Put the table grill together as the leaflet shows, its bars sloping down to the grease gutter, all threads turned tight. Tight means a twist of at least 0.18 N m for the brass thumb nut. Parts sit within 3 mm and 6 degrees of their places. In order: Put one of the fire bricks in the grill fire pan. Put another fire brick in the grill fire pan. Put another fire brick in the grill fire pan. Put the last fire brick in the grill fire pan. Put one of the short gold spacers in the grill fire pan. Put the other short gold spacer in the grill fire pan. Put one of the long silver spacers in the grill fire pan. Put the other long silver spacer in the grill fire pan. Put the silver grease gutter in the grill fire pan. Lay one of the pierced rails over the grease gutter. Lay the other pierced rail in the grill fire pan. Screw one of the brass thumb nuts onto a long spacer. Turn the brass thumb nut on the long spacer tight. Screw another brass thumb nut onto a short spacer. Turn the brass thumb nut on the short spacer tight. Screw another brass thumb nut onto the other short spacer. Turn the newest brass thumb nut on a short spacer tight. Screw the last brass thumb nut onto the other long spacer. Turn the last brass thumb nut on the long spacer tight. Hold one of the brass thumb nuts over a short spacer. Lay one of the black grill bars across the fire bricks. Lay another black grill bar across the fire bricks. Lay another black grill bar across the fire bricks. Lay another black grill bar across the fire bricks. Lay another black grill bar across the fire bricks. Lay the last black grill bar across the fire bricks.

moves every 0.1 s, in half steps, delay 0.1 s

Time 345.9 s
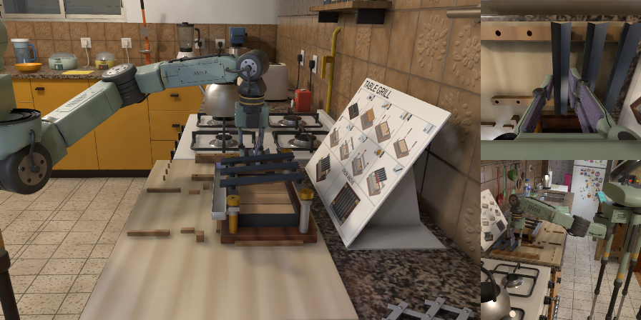C520 R509586503500600509600500503025e424542520

hold
hold
hold
R500498500
R500494500
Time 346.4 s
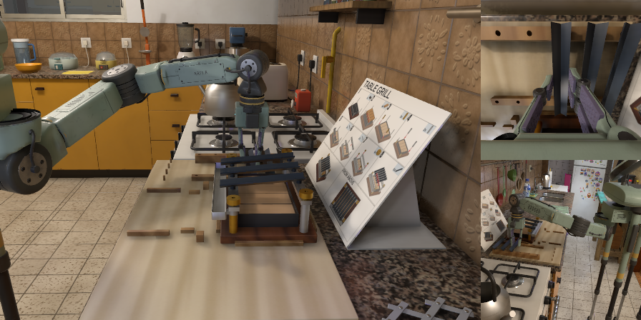C520 R509586503500600509600500503025e424542520

R500482500
R500466500
R500446500
R499430497500504500500e505464482
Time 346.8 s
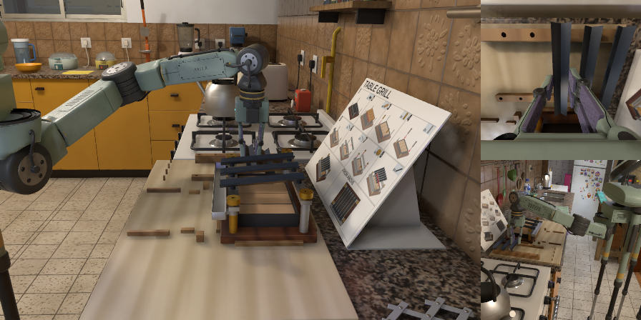C520 R509580503500600509600500503025e424540519

R502410488500512500500e507456474
R502398474500524500500e512454468
R504406454500542500500e517462468
R504426441500556500500e519472472
